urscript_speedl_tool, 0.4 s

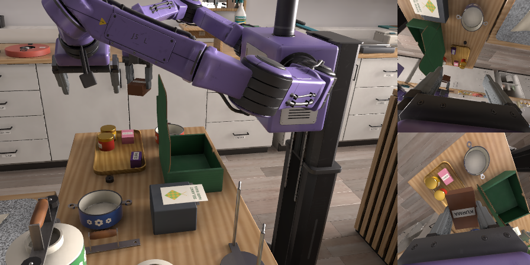R -188 347 1123, -1 100 0, 98 1 -19, 53. L -225 230 721, -10 81 58, -99 0 -17, 94. Base. Camera 603, 1 42 91, 100 -3 0

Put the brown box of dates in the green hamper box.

speedl(in_tool([0.011, 0.236, 0.010, 0.02, 0.00, -0.35]), a=5) # right
rq_move(116) # right
speedl(in_tool([0.000, 0.000, 0.000, 0.00, 0.00, 0.00]), a=5) # left
rq_move(0) # left
set_base([0.000, 0.000, 0.000])
